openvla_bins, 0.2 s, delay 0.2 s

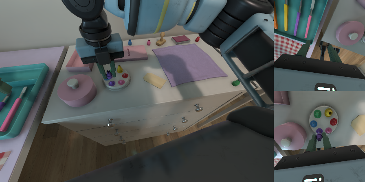R -97 -59 349, -2 57 82, 95 -24 18, 22. L -338 1 223, -1 57 82, 95 -25 18, 60. Base. Head -18 55. Camera 1140, 0 -57 -82

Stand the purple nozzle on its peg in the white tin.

128 129 130 128 128 128 43 128 128 128 128 128 128 139 128 128 128 128 128
